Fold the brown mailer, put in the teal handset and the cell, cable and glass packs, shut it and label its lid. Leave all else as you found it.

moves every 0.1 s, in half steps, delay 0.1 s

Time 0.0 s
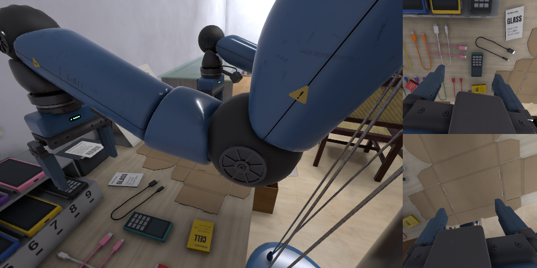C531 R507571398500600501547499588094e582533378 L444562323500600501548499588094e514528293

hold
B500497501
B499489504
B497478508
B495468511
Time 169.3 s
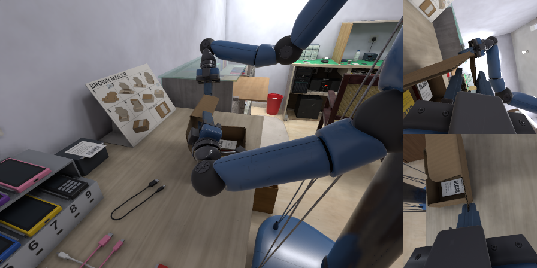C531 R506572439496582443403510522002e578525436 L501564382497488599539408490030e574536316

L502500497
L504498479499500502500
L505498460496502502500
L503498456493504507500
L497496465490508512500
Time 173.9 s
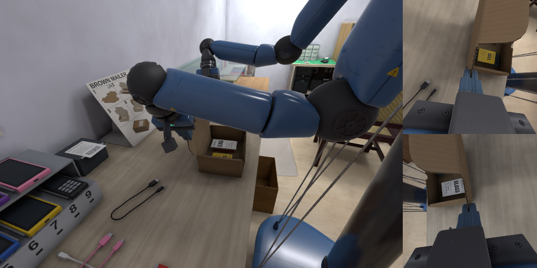C531 R506572439496582442403511521002e578525436 L490571368523581555597487478002e554533320

R512498496503530499500 L511496498496472499500
R516496494504534501500 L516496498496466499500
R514496493504534501500 L516496498496466499500
R513496492504534501500 L516496501496466499500
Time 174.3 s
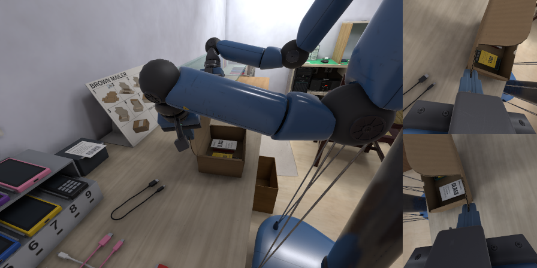C531 R508572438485583446410510542002e588530431 L492571367511582556599487499002e564535318

R511498491504534501500 L512500503496466499500
R511500491504534498500 L511500505496466499500
R510500488504534498500 L510498507494466498500
R508498488504534501500 L512498508496466499500
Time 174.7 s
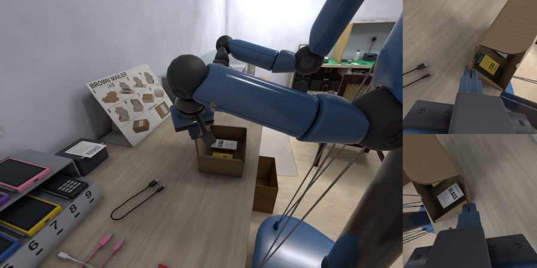C531 R510571436474585454422509562002e595533427 L494570368497584555597488523002e572536317

R508498488504534501500 L514500507496466499500
R506498487504534501500 L516500508496466499500
R506498487504532501500 L514498507496468499500
R506498487504532501500 L512498508496468499500
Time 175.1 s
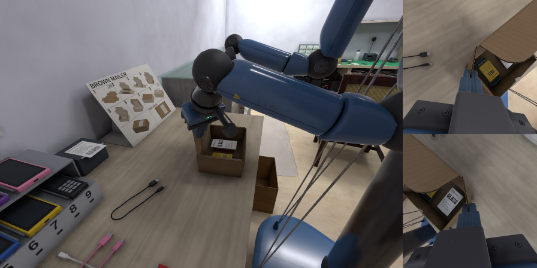C531 R512571434463586465442508581002e604535421 L497570369482585549587490548002e581536314

R506498487504534501500 L511500509496466499500
R505498484504534501500 L511500509496466499500
R505498484504532501500 L511498509496468499500
R505498484506532499500 L509498511496468499500
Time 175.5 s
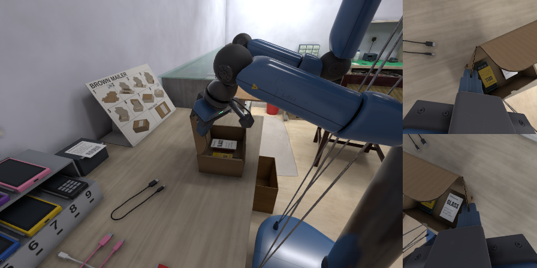C531 R513571431456587479465505594002e612536417 L499570371470587540571493570002e586536311

R503498485506532499500 L508500510496468499500
R503500485504532501500 L508500510496468499500
R503502485504532501500 L507500512496468499500
R500500486506532499500 L507502512496466499500
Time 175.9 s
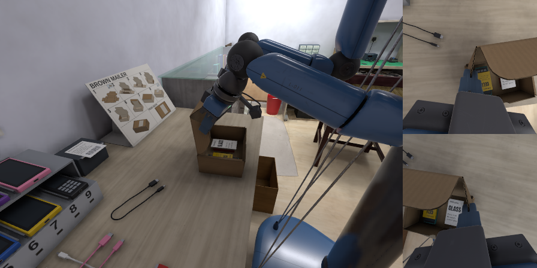C531 R514571428453588494491502600002e618536415 L501570373460587528551496586002e586535309

R497500486506532499500 L505502511497466498500
R496500488504532501500 L505500511496468499500
R496498488504534501500 L505500511496468499500
R496498488506534499500 L504500512496466499500
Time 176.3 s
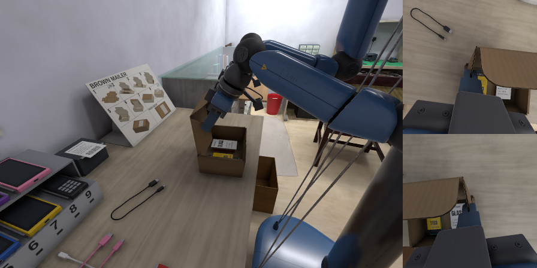C531 R514571425454589509517498599002e619536415 L502570375454588513526499596002e582536310

R498500489504532501500 L502500511497468501500
R502504494504518512500 L503502507501482510500
R506508499505504522500 L504506501505496522500
R508508498507500526500 L509506497507500526500
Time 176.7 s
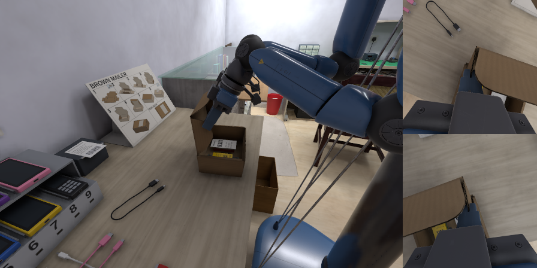C531 R513571423455587522538496593002e618536415 L502570378449586502505501600002e578536313

R508508498507500526500 L509508497507500526500
R504510501507500529500 L506510499507500526500
R503512502508500527500 L503512499507500526500
R503514502508500527500 L503514499507500526500
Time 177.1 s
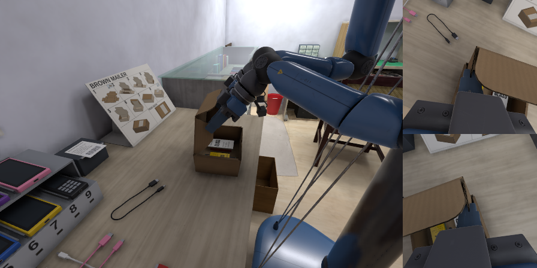C531 R515573423438575525538500593002e630535417 L504572377433574506506498600002e583535305

R502516501506500528500 L501516498506500528500
R502516501506500528500 L501518498506500528500
R502516501507500526500 L502518497505502525500
R502510501505500515500 L502512497503502517500
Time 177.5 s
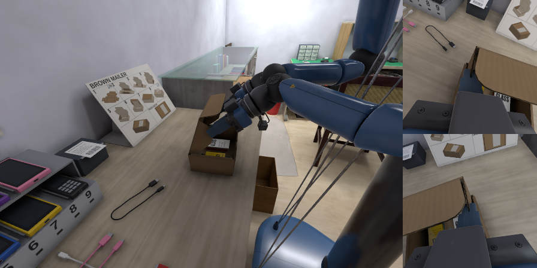C531 R515577423423557528537504593002e640533419 L504576377418556510508494600002e584534298

hold
L498500499500498500500
hold
R500500500
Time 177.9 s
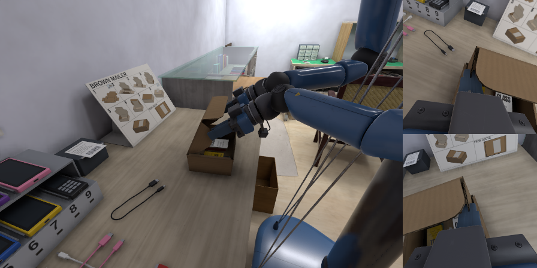C531 R515578423420553528536504593002e640533419 L505577377415552511509494599002e584534298

hold
R500500500501500503500 L498502499501500503500
R497506501504500512500 L498508499504500512500
R497514501506502523500 L497514501505500522500
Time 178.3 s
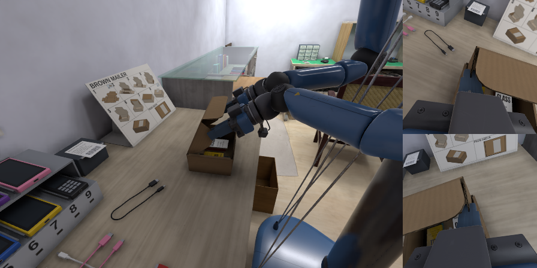C531 R515578423420553528536504593002e640533419 L505577377415552511509494599002e584534298

R497518501507502526500 L496518502506500528500
R496520502507500526500 L496518502506500528500
R493520503507500526500 L494518501506500528500
R495522504507500526500 L494520501507500526500
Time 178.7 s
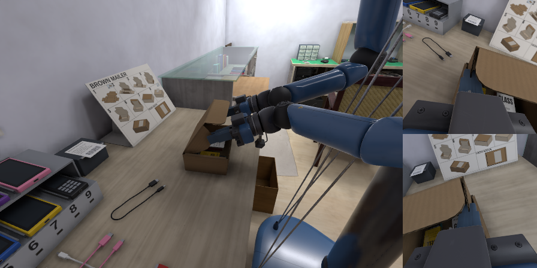C531 R514582423411533531535507594002e639533420 L504581377406533513511492599002e582534299

R495522504507500526500 L493520500507500526500
R493520503508500524500 L493518500504500527500
R493510500503500517500 L496512499503500517500
L498504499503500507500
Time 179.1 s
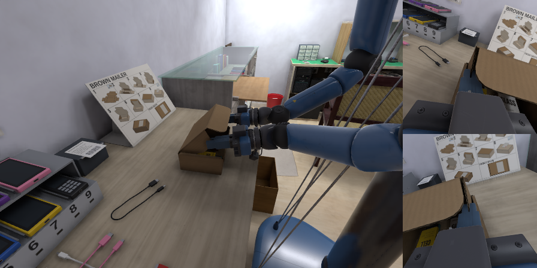C531 R513587424406516531532508594002e635534419 L502585377402515514513490599002e581535304

R499498502500502500500
hold
hold
R500500500500500500520
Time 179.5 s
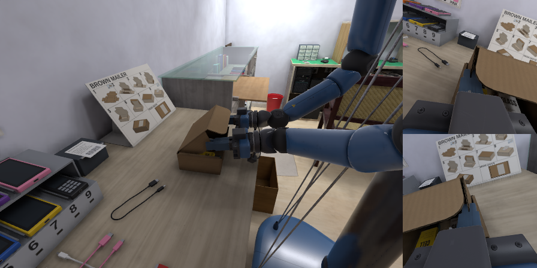C531 R512587424406513531532509594002e633535419 L502586377402513514513490599002e580535304

hold
hold
hold
hold
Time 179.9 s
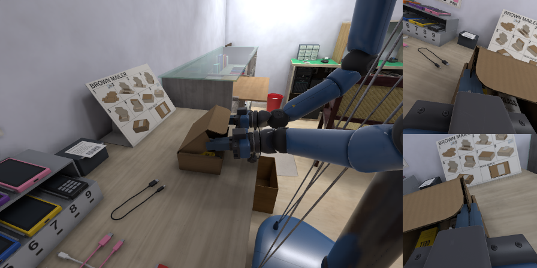C531 R512587424406513531532509594020e633535419 L502586377402513514513490599002e580535304

hold
R503498499
R521496502501500498500
R543492504502502494500
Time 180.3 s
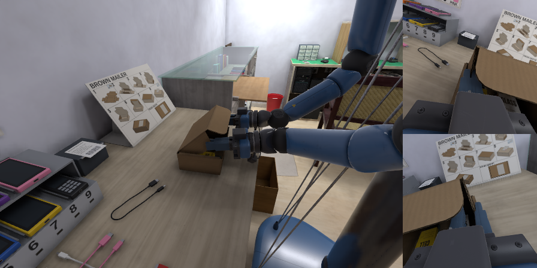C531 R514587424406514531532508594022e635534419 L502586377402513514513490599002e580535304

R549490509503504485500
R543488514505506477500
R536490519509506472500
R530492520509506468500
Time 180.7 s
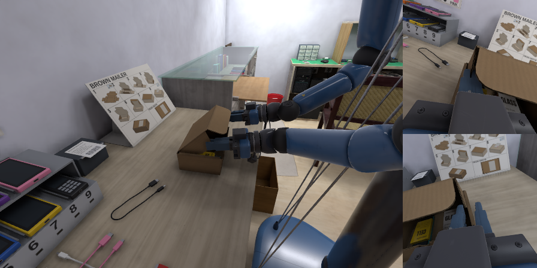C531 R524584427411527536537499593022e646531422 L502586377402513514513490599002e580535305

R522488517510500466500 L500500500
R517484511510494466500
R513478506511490469500
R509472501513486470500
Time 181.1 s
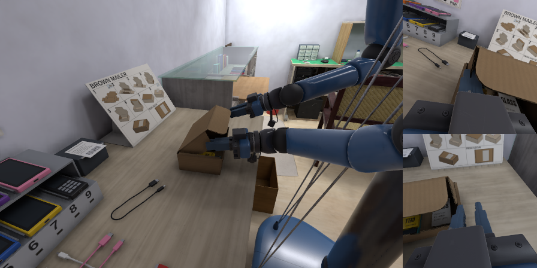C531 R528582429418544536533485593022e651529421 L502586377402513514513490599002e580535304

R507474500513482470500
R508478498513482470500
R507476497513482470500
R504476498513482470500
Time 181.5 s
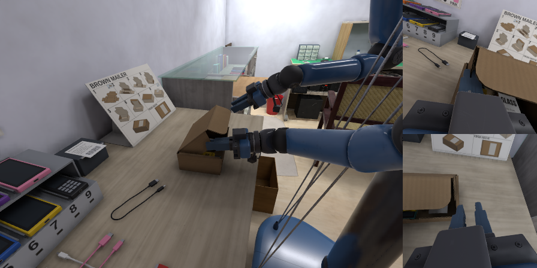C531 R530576429426559531516471594022e653529419 L502586377402513514513490599002e580535305

R499480490512480472500
R493482481511476476500
R487484477510474478500
R485486476511474476500
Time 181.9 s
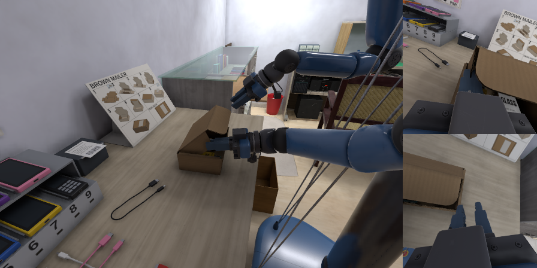C531 R529571426435572524490461592022e647531417 L502586377402513514513490599002e580535305

R485488476511474476500
R485488476510474478500
R485486476512474479500
R483486475512474479500
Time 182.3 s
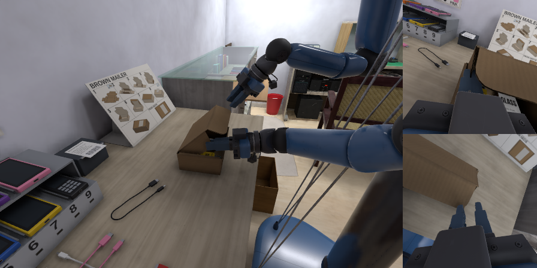C531 R526569421443580518468458585022e639533417 L502586377402513514513490599002e580535304

R483486475510474478500
R486488474510472478500
R484494473509470479500
R482500473508470481500
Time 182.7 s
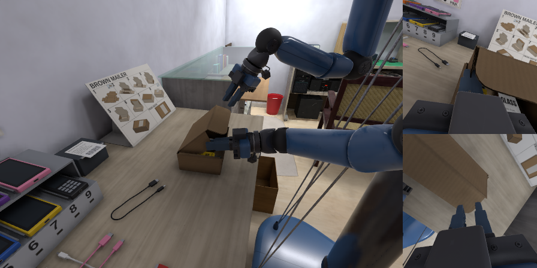C531 R523566415454587514444459572022e627535417 L502586377402513514513490599002e580535305

R480504472507470483500
R483504472505470484500
R482502469505470484500
R480502468507468483500
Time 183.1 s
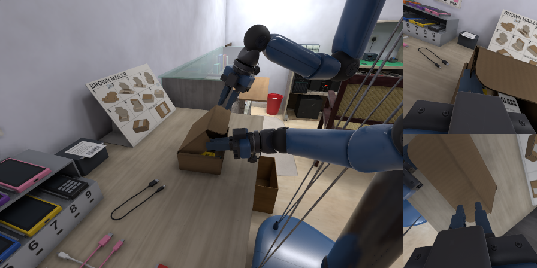C531 R518567408464593508422465552022e614536415 L502586377402513514513490599002e580535304

R478502471507468483500
R477502473504470483500
R479502474504468483500
R480502475505470484500
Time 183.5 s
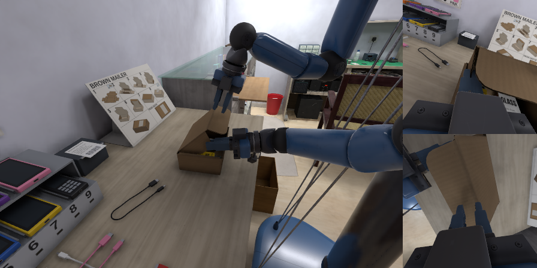C531 R513568402475597505408475529022e602535413 L502586377402513514513490599002e580535304

R488502482504482491500
hold
hold
hold
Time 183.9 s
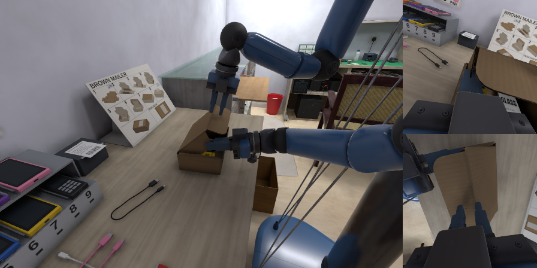C531 R511568399479598505405479521022e598534412 L502586377402513514513490599002e580535304

hold
R496512502500500500530
R495524504
R498524503
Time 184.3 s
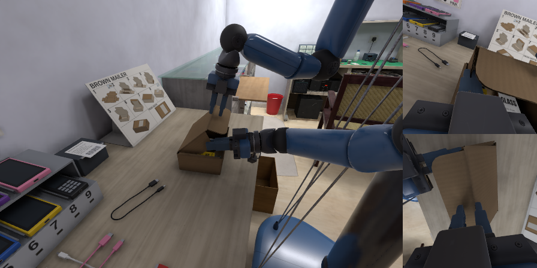C531 R511570400479598505405479521022e598534412 L502586377402513514513490599002e580535305

R502518501
R503510499
hold
hold
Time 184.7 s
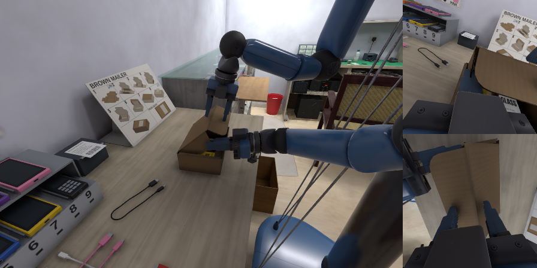C531 R511573400479598505405479521052e599534412 L502586377402512514513490599002e580535304

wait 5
R501500498
hold
hold
hold
L500498500500500500518
hold
hold
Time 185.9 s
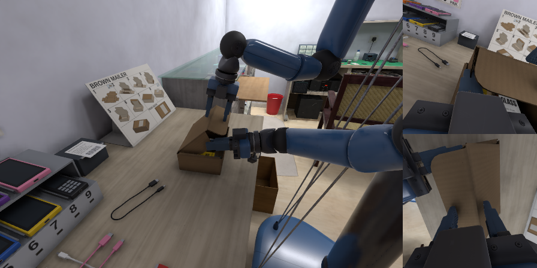C531 R511573400479598505405479521052e599534412 L502586377402513514513490599002e580535304

hold
hold
hold
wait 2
L511496495495504497500
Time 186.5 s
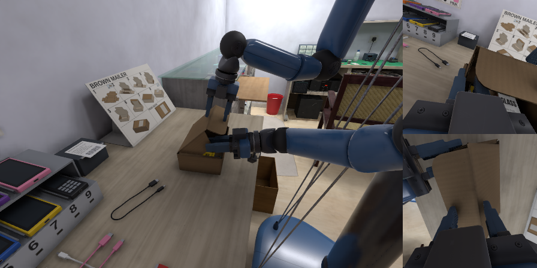C531 R511573400479598505405479521052e599534412 L502586377402513514513490599020e580535304

L529488485484510487500
L536488478478514478500
L528496475478516476500
L515504477482518473500
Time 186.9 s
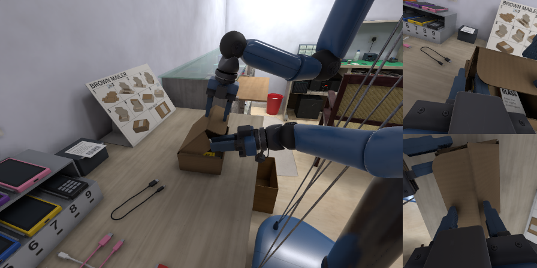C531 R511573400479598505405479521052e599534412 L508584374405526520520500598020e584533292

L510508478485518471500
L507508478485518471500
L506508480484520473500
L499506483482520476500
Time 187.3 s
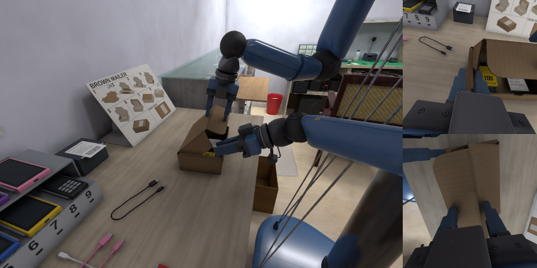C531 R511573400479598505405479521052e599534412 L510586369415546527533505594020e590530286

L489504488480522480500
L481502492481524482500
L476500493479526484500
L476500493477526485500
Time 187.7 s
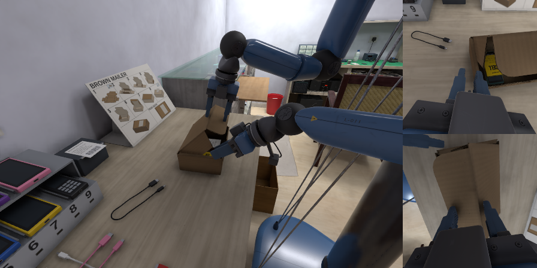C531 R511573400479598505405479521052e599534412 L507586366431565532551512585020e601530291

L476498496477528485500
L476498496478528486500
L474500495478528486500
L471504497481528485500
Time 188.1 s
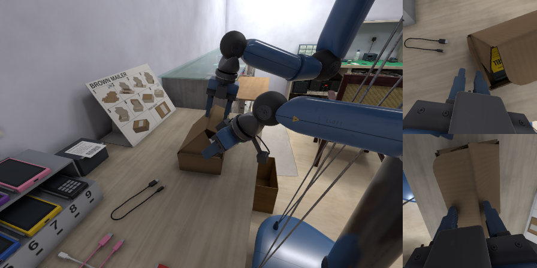C531 R511573400479598505405479521052e599534412 L502586365446577533569519570020e598533301

L463506505486530486500
L455506511490532486500
L451506513495534485500
L450506515498534484500
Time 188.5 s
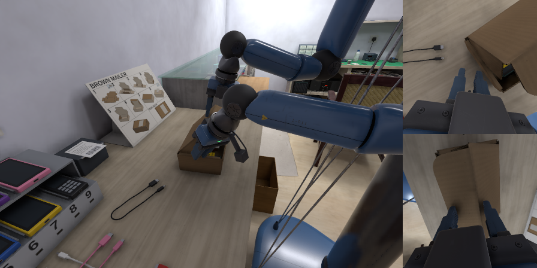C531 R511573400479598505405479521052e599534412 L494587366460585535584517552020e589535309

L450506517498534484500
L449506519497534486500
L450506517497534486500
L452506514498532484500
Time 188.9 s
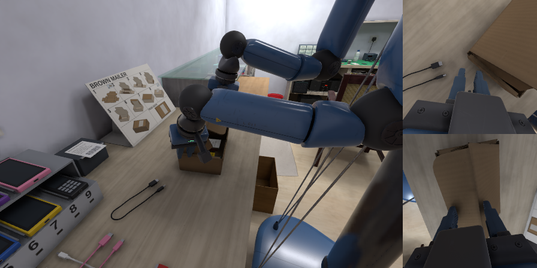C531 R511573400479598505405479521052e599534412 L482589370484589542597506525020e564535320

L452504514498532484500
L459504523497530486500
L470506538498526489500
L484510549498522492500
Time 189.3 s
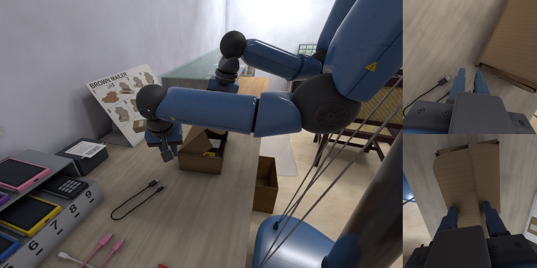C531 R511573400479598505405479521052e599534412 L472590375504590543600495501020e543529326

L494514556498518492500
L498516561500516493500
L500516565500516493500
L506516564499514494500
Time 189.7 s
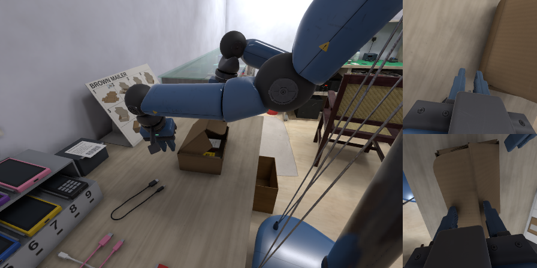C531 R511573400479598505405479521052e599534412 L471593386515590541599489488020e534524333

L511518563499512497500
L518522560499508497500
L523524556
L522522543
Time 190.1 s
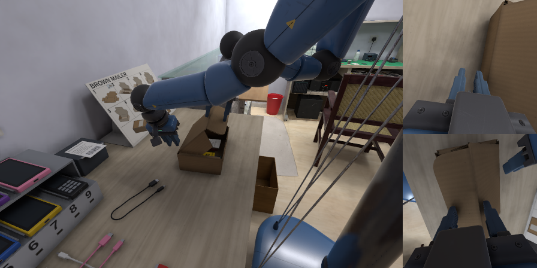C531 R511573400479598505405479521052e599534412 L473598400522590539597486479020e526515343

L518514527
L513508513
L509506504
L506502502
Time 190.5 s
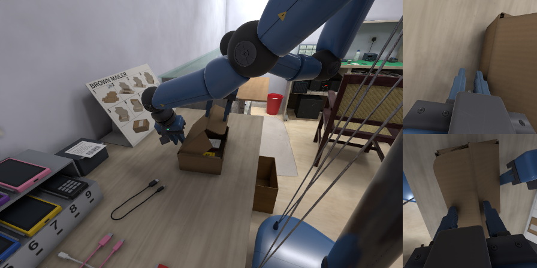C531 R511573400479598505405479521052e599534412 L477602407522590539597486479020e525513347

L502500501
hold
hold
R497502498501500506500
